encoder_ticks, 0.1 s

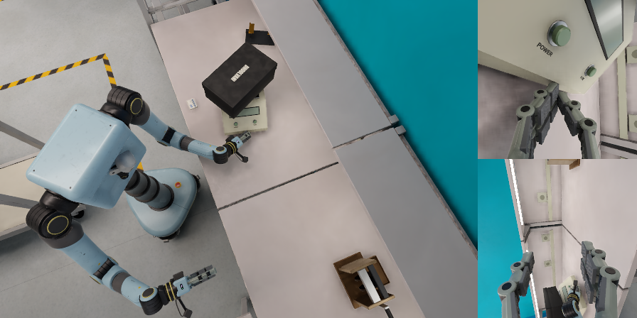R joints 23 24 108 -108 62 55, 592 -188 1044, 66 72 -23, -16 -17 -97, 62. L joints 8 5 103 -53 -84 139, 465 459 838, 26 84 -47, 42 34 84, 0. Torso joints 416. Camera 649 -56 2103, -13 28 -95, 92 40 -1
2310,2318,3275,817,2749,2671,62,2136,2103,3216,1442,1087,3635,0,416

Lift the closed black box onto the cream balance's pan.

2309,2318,3277,815,2749,2673,62,2111,2126,3242,1466,1085,3626,0,416
